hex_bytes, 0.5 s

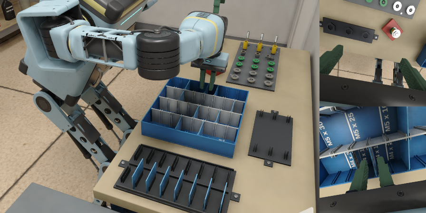R 162 563 869, 0 100 0, -93 0 36, 20. L 229 386 1161, -1 100 0, -34 0 -94, 110. Base. Camera 631, 0 60 80, 100 0 0

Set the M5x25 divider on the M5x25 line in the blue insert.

C578C76E0800800800D21800800800800800800000800800800
